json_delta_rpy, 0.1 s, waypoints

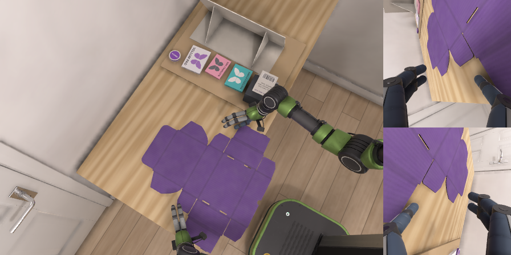R 638 -220 868, 59 62 -52, 36 38 86, 94, tips 0 -64 143, 12 48 147, -12 48 147. L 638 211 870, 59 -62 -51, -35 37 -86, 92, tips 0 61 144, 12 -47 147, -12 -47 147. Base. Camera 543 262 2144, 17 -29 -94, -86 -50 0

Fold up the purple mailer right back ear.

{"right": {"position": {"x": 1.9, "y": 0.4, "z": 4.4}, "rotation": {"roll": 0.0, "pitch": -0.1, "yaw": 1.1}, "grip": 0.70, "thumb": {"thumb_x": 0.0, "thumb_y": 8.9, "thumb_z": 2.1}, "index": {"index_x": 0.0, "index_y": 1.1, "index_z": 0.1}, "middle": {"middle_x": 0.0, "middle_y": 1.1, "middle_z": 0.1}}, "left": {"position": {"x": 2.0, "y": -0.5, "z": 4.6}, "rotation": {"roll": 0.0, "pitch": 0.0, "yaw": -1.1}, "grip": 0.66, "thumb": {"thumb_x": 0.0, "thumb_y": -9.3, "thumb_z": 1.1}, "index": {"index_x": 0.0, "index_y": -0.4, "index_z": 0.0}, "middle": {"middle_x": 0.0, "middle_y": -0.4, "middle_z": 0.0}}, "base": {"forward": 0.3, "left": -0.3, "turn_left": 0.0}}
